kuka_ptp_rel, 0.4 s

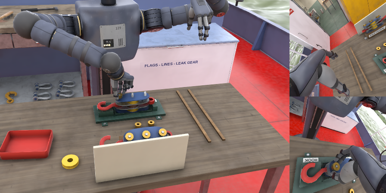R joints 115 28 -121 99 -30 66 87, 412 -57 94, 0 0 -100, -75 66 0, 31, tips 15 24 124, 24 69 126, 7 70 125, -10 40 66, -22 39 60. L joints 123 68 -74 122 95 -101 55, 406 273 331, 0 0 -100, -100 0 0, 96, tips 15 12 123, 23 -106 124, 6 -106 125, -10 -40 66, -21 -39 60. Torso joints 639. Base. Camera 1387 -341 734, -78 32 -54, 35 93 4

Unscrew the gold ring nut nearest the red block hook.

R: PTP_REL {A1 11.20, A2 4.43, A3 -11.97, A4 13.81, A5 -1.08, A6 -28.40, A7 28.98}
R: GRIP(30.4)
L: PTP_REL {A1 -0.15, A2 0.00, A3 -0.11, A4 -0.11, A5 -0.15, A6 0.14, A7 -0.12}
